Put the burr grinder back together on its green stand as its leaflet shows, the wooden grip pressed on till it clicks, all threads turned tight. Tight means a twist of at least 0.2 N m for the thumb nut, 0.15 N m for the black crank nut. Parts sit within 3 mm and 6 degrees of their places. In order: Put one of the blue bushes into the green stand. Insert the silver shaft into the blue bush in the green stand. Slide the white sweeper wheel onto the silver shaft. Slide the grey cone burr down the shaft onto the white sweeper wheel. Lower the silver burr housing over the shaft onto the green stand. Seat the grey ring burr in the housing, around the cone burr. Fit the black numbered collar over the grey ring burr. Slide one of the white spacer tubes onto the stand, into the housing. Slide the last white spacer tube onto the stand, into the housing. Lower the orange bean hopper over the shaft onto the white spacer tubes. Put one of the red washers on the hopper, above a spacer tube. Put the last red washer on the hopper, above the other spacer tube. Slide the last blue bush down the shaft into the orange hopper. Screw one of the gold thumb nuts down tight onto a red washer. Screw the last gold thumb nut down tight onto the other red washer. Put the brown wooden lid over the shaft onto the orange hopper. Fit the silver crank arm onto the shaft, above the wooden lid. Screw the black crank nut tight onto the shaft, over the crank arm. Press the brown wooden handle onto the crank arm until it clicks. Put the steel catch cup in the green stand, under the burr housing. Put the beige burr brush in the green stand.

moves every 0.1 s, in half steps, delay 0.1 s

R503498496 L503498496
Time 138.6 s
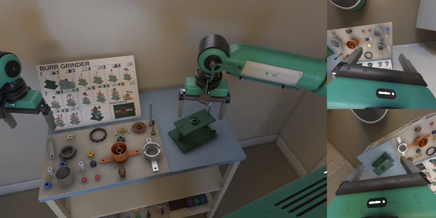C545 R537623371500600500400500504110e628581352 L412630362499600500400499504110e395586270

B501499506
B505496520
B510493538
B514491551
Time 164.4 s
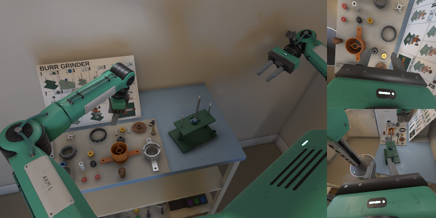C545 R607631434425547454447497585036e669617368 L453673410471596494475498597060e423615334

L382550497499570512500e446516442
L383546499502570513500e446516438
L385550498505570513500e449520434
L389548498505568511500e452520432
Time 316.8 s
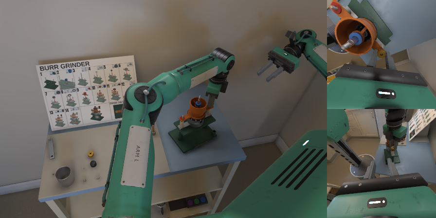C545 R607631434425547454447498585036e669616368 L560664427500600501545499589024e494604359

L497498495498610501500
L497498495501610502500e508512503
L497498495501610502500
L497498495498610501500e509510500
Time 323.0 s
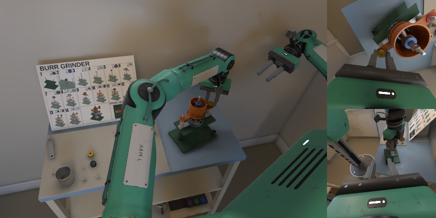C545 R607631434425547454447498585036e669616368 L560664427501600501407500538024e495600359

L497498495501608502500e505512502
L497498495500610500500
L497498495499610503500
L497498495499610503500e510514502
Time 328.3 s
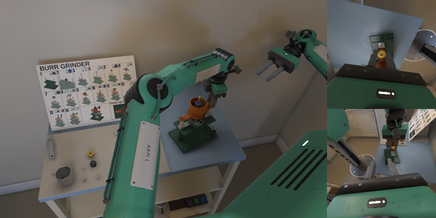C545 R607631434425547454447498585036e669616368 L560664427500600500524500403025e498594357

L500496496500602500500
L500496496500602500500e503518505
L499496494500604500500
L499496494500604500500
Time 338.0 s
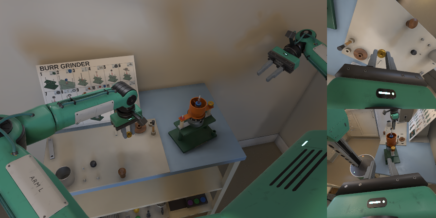C545 R607631434425547454447497585036e669616369 L478679396500600501423500436025e419601327

L604448519500442500500e576464553
L604448519502440499500e579466550
L602450520501442497500e582470546
L602450520501442497500
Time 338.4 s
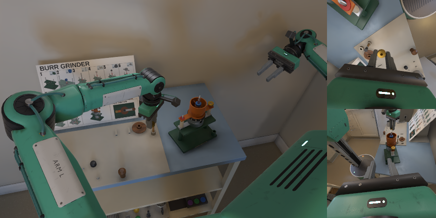C545 R607631434425547454447497585036e669616368 L501668402500600500459500409025e435593339

L599452519502444499500
L595458519500446500500
L572480513500458500500
L544500507502474499500e544498516
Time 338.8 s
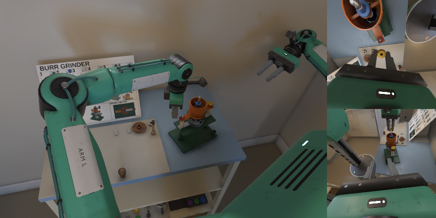C545 R607631434425547454447497585036e669616368 L523658407500600500500500400025e453587347

L518504500502488499500
L504500498
hold
hold
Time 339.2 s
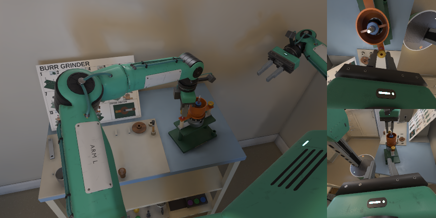C545 R607631434425547454447498585036e669616368 L529658408500600500512500401025e459586349

hold
hold
L496498497
L494498496
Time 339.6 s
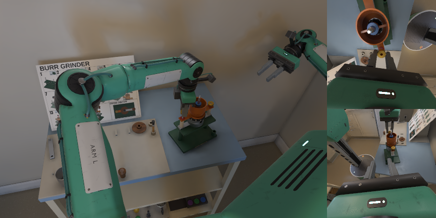C545 R607631434425547454447497585036e669616368 L529659408500600500512500401025e459586349

hold
hold
hold
L499500498
L499506498
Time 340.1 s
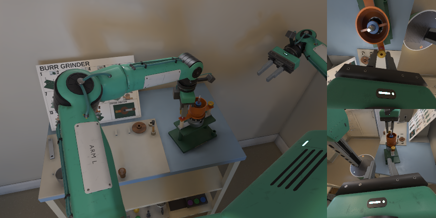C545 R607631434425547454447497585036e669616368 L529659408500600500512500401025e458586349

L499510498
L498510496
L498508496
L498508496
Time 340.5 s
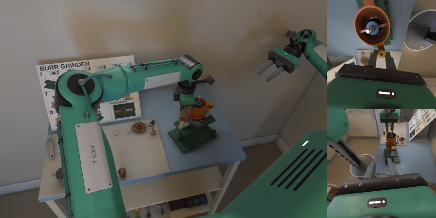C545 R607631434425547454447497585036e669616368 L529661408500600500512500401025e458587349

L499510498
L499510498
L498506496
hold
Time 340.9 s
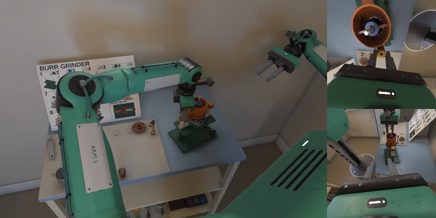C545 R607631434425547454447497585036e669616368 L529663408500600500512500401025e458589350

hold
L496500497502546499500e497512504
L496500497502594499500
L498500496500612500500e496524506
L498500496501612502500
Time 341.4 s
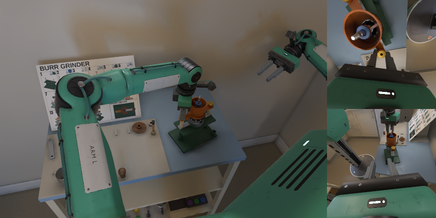C545 R607631434425547454447497585036e669616368 L529663408501600501478501403025e457591350

L498500496501614502500
L498500496500614500500e499524507
L497500495500612500500
L496500496498612501500e500520504
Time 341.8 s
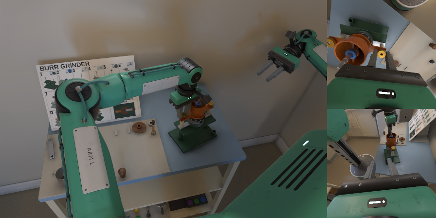C545 R607631434425547454447497585036e669616368 L529663408501600501412501453025e456595351

L496500496498612501500
L496500496501612502500e501522506
L496500496501612502500
L496500496499612503500e505516506
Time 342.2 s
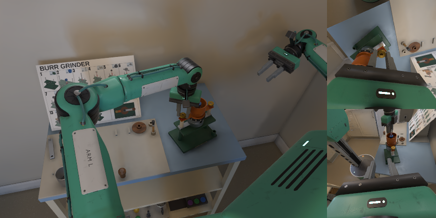C545 R607631434425547454447497585036e669616368 L529663408501600501406500535025e454599351

L496500496499612503500
L496500496501614502500e502514504
L496500496501612502500
L496500496501612502500e502514504
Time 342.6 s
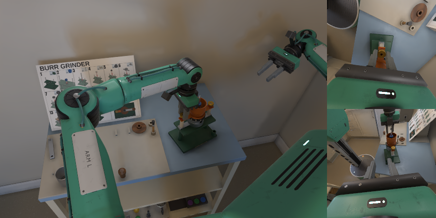C545 R607631434425547454447497585036e669616368 L529663408501600501465499594025e454602352

L496500496501612502500
L496500497501612502500e501512502
L496500497501612502500
L496500497501612502500e504510503
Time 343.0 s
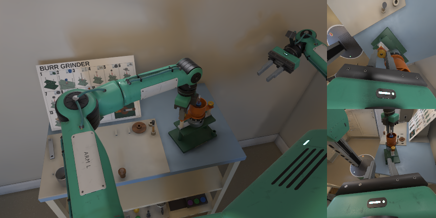C545 R607631434425547454447497585036e669616368 L529663408501600501547499588025e454604352

L496500497501614502500
L496500497501612502500
L496500497500612500500e501510502
L496500497500614500500
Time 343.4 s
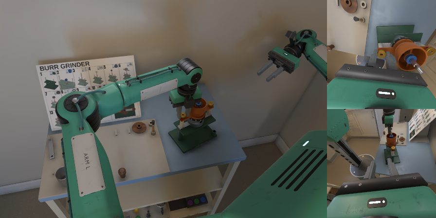C545 R607631434425547454447497585036e669616368 L529663408501600502597499523025e453607352

L496500497501610502500
L496500497501604502500e504510503
L496500497501566502500
L496500497501524502510
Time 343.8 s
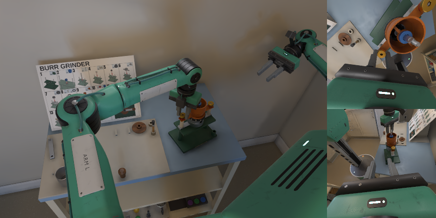C545 R607631434425547454447497585036e669616368 L529663408501600501583500444025e453608352

L496500497500502500507
hold
L499496498500500500500
L501496497501492502500
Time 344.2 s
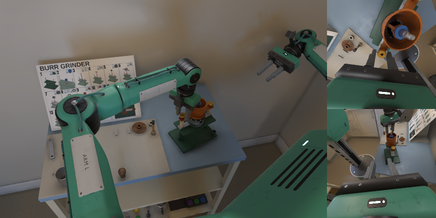C545 R607631434425547454447498585036e669616368 L528664408501600501577500436032e453609352

L501498497500454500500
L498498496500414500500e505496502
L496498497500394500500
L498498496500392500500e504492500
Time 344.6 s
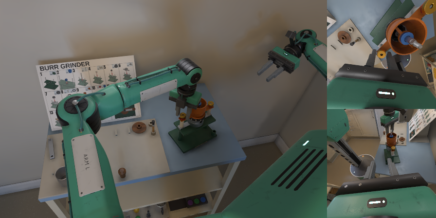C545 R607631434425547454447497585036e669616368 L529664408501600501594500465032e453608352

L498500496500392500500
L499498498502392499500
L499498498502390499500e502492499
L498498496499390498500
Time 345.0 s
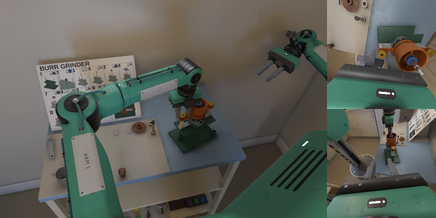C545 R607631434425547454447497585036e669616368 L529664408500600501589499545032e453606352

L498496496499392498500e504490500
L497498499500392500500
L499498498500390500500
L498500496500390500500e504492500
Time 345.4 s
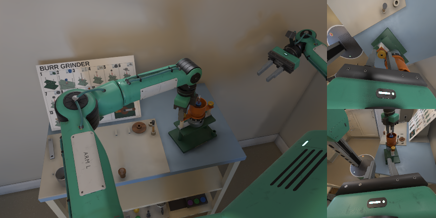C545 R607631434425547454447497585036e669616368 L529664408500600501528499596032e454604352

L498498496502390499500
L499496498502390499500e504488498
L497498499499392498500
L497498499499392498500e507490501
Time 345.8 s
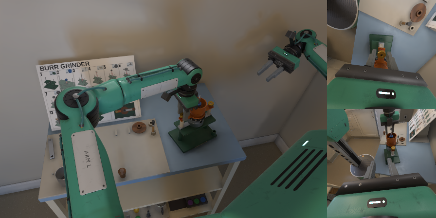C545 R607631434425547454447497585036e669616368 L529664408500600502447499585032e454601352

L498500496500392500500
L498498496500392500500e506488499
L498498496499392498500
L499496498501390497500e506486499
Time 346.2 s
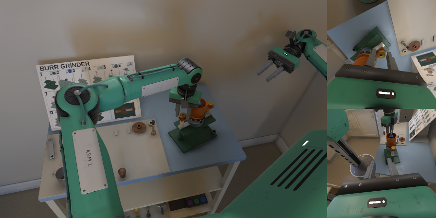C545 R607631434425547454447497585036e669616368 L529664408500600501402500519032e455598351

L499498498502390499500
L498498496500390500500
L498500496499392498500e509486500
L499498498500390500500
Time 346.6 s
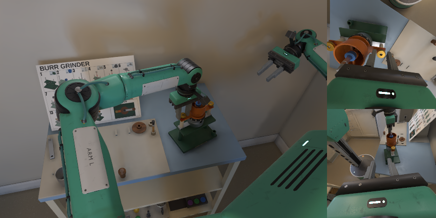C545 R607631434425547454447497585036e669616368 L529664408500600501419501441032e456595351

L499496498500392500500
L498498496502390499500e510482497
L498498496502390499500
L498496496502398499468
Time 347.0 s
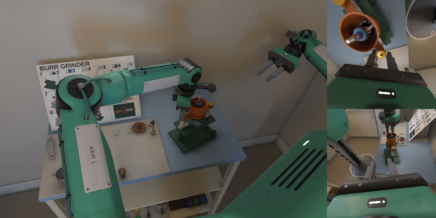C545 R607631434425547454447498585036e669616368 L529664408500600501489501401032e457590350

L496498497499438498500
L498498496500478500500
hold
hold
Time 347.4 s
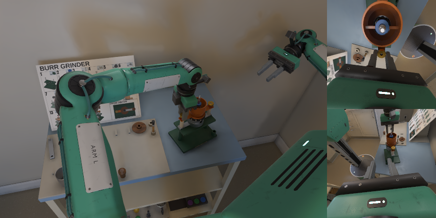C545 R607631434425547454447497585036e669616368 L529664408500600501537501407025e458588350

hold
L498498496500546500500e502508504
L499498498500592500500
L498498496500608500500e496524506
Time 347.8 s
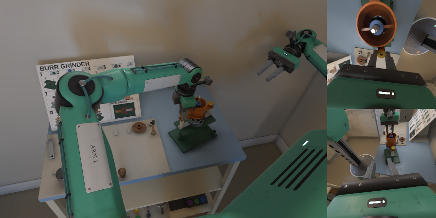C545 R607631434425547454447497585036e669616368 L529664408500600501514501401024e458588350

L498498496500608500500
L498498496500608500500e496524506
L498498496500608500500
L498498496500608500500e499524507
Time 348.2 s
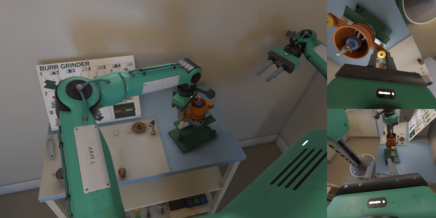C545 R607631434425547454447497585036e669616368 L529664408501600501437501422024e456593350

L497498495500610500500
L497498495501610502500e500518504
L497498495501610502500
L497498495499608503500e503518505
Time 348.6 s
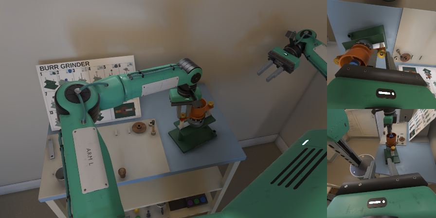C545 R607631434425547454447498585036e669616368 L529664408501600502400501494025e455597351

L496498496499610503500
L496498496499610503500e502516504
L496498496499610503500
L496498496499608503500e504514504
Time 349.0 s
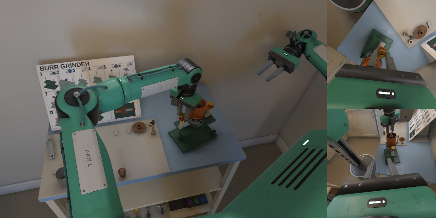C545 R607631434425547454447497585036e669616368 L529664408501600501428500570024e454600351

L494498496501608502500
L494498496501608502500e502512504
L494498496501610502500
L494498496501608502500e504512504
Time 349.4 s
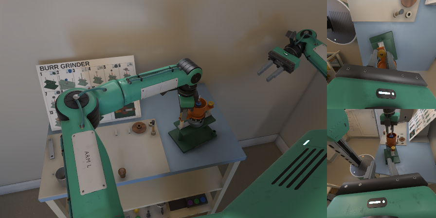C545 R607631434425547454447497585036e669616368 L529664408501600501502499600024e454603352

L495498498501610502500
L495498498501608502500e504510503
L495498498501608502500
L495498498501610502500
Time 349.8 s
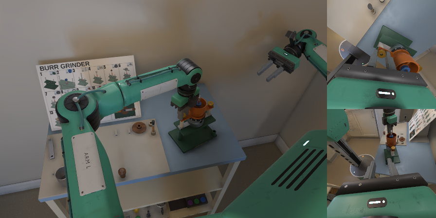C545 R607631434425547454447497585036e669616368 L529664408501600501575499566024e453605352

L495498498501610502500e504508503
L495498498501610502500
L496498497501610502500e504510503
L497498499501608502500
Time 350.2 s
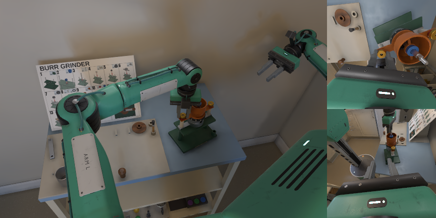C545 R607631434425547454447497585036e669616368 L529664408501600501599499489024e453607352

L497498499501600502500e503506501
L497498499500562500500
L497498499500522500510
L497498499500504500508
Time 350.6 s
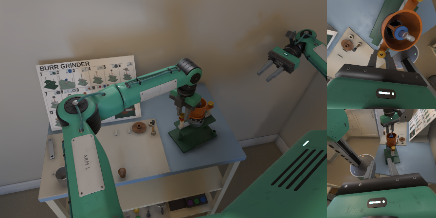C545 R607631434425547454447497585036e669616368 L529664408501600501577500436028e453609352

L498498496500492500500
L500498496502454499500
L498498496502414499500e505492502
L498498496500394500500
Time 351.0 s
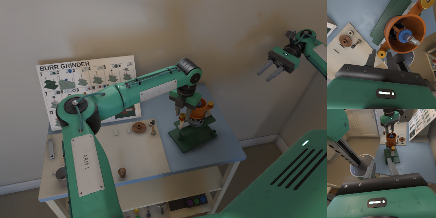C545 R607631434425547454447497585036e669616368 L529664408501600501589500455032e453609352

L499496498500390500500
L499500498500392500500e508496503
L497500499500390500500
L498498496501390497500e503494501
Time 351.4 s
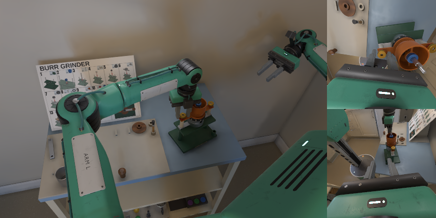C545 R607631434425547454447497585036e669616368 L529664408500600501594500535032e453607352

L498496496501390497500
L498496496500392500500e507490501
L499498498500392500500
L499498498500392500500e507490501
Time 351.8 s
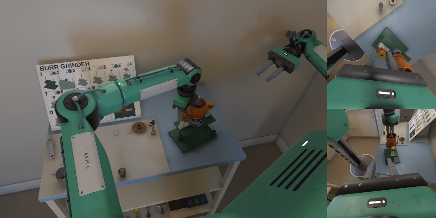C545 R607631434425547454447498585036e669616368 L529664408500600501537499593032e453605352

L496500497499390498500
L496498497500392500500
L498498496500390500500e507490501
L499498498502390499500
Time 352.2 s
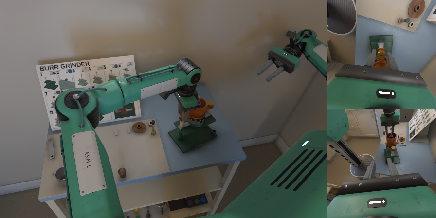C545 R607631434425547454447497585036e669616368 L529664408500600501457499590032e454603352

L499498498502392499500e504488498
L498498496499392498500
L498496496499392498500e507490501
L498498496500392500500
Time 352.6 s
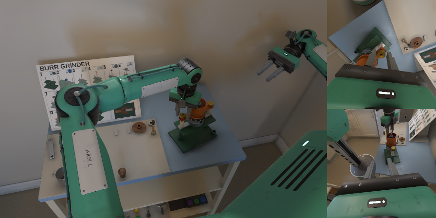C545 R607631434425547454447497585036e669616368 L529664408500600501404500530032e455599351

L499498498502390499500e506488499
L499498498501390497500
L498498496499390498500e509486500
L498498496499390498500
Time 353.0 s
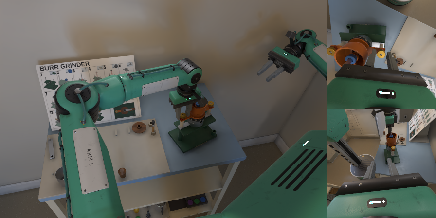C545 R607631434425547454447497585036e669616368 L529664408501600501414501450032e455596351

L499498498500390500500
L499498498500392500500e511484499
L499498498502392499500
L498498496502390499500e510480497
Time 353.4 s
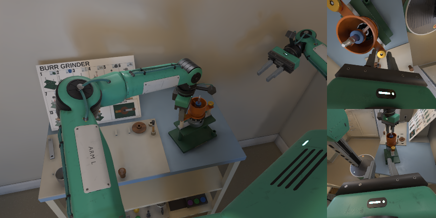C545 R607631434425547454447497585036e669616368 L529664408500600501479501402032e457592350

L496498497500398500500
L499496498500436500500
L499498498
hold
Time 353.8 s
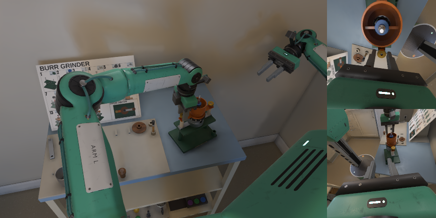C545 R607631434425547454447497585036e669616368 L529664408500600501537501407032e458588350

hold
L498498496502500499468
hold
hold
hold
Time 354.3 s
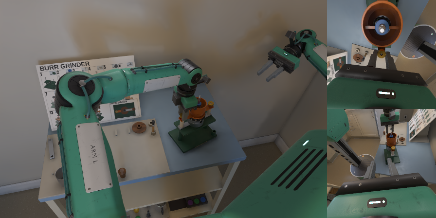C545 R607631434425547454447497585036e669616368 L529664408500600501537501407025e458588350

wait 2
L498496496500546500500
L498496496500592500500e498518505
L498496496500608500500
L498496496498610501500
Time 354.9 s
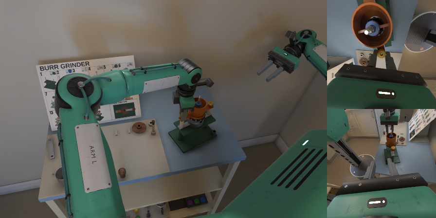C545 R607631434425547454447498585036e669616368 L529664408501600501504501400025e457590350

L498496496498610501500e499524507
L498496496500608500500
L498496496500610500500e500518504
L497496495500610500500
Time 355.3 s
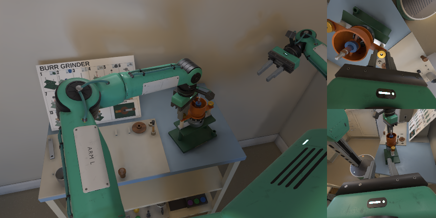C545 R607631434425547454447497585036e669616368 L529664408501600501429501429025e456595351

L497496495501610502500
L497496495501608502500e503516505
L497496495498608501500
L496496496498610501500e503518505
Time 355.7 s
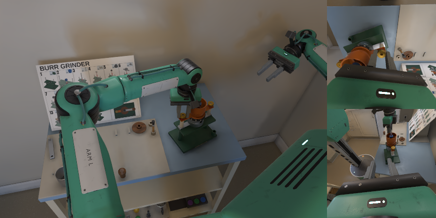C545 R607631434425547454447498585036e669616368 L529664408501600502400501504025e455598351

L496496496501610502500
L496496496501608502500e502514504
L496496496499608503500
L496496496499608503500e504510503
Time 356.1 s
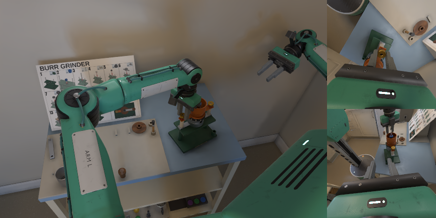C545 R607631434425547454447497585036e669616368 L529664408501600501436500577025e454601352

L494498496501610502500
L494498496501610502500
L494498496501608502500e504512504
L495498498501606502500
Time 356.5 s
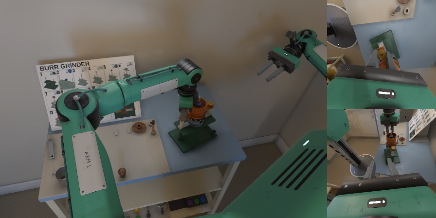C545 R607631434425547454447497585036e669616368 L529664408501600501514499599025e454605352

L495498498501608502500e504508503
L495498498501610502500
L495498498501610502500
L495498498501610502500e504508503
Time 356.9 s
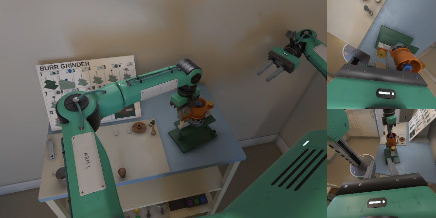C545 R607631434425547454447497585036e669616368 L529664408501600501581499558024e453606352

L495498498501608502500
L496498497501608502500e504510503
L497498499501608502500
L497498499500602500500e503504501
